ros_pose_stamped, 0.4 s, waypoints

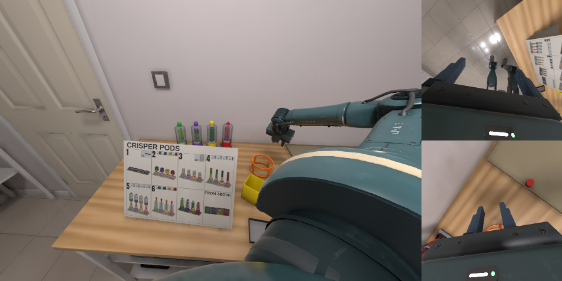R 307 -705 139, 7 -51 -86, -100 -9 -3, 34. L 473 236 384, 0 0 -100, 0 -100 0, 110. Base. Head -41 36. Camera 95 -58 570, 61 -53 -58, -66 -75 0
right_pose: {position: {x: 0.3066, y: -0.7054, z: 0.1387}, orientation: {x: 0.707, y: -0.655, z: 0.205, w: 0.168}}
right_gripper: {position: 0.0342}
left_pose: {position: {x: 0.4726, y: 0.2360, z: 0.3838}, orientation: {x: 1.000, y: 0.000, z: 0.000, w: 0.000}}
left_gripper: {position: 0.1100}
base: {forward: 0.0000, left: 0.0000, turn_left: 0.000}
head: {pan: -0.716, tilt: 0.625}

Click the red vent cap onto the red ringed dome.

right_pose: {position: {x: 0.2055, y: -0.7732, z: 0.0695}, orientation: {x: 0.530, y: -0.813, z: 0.140, w: 0.196}}
head: {pan: -0.718, tilt: 0.625}
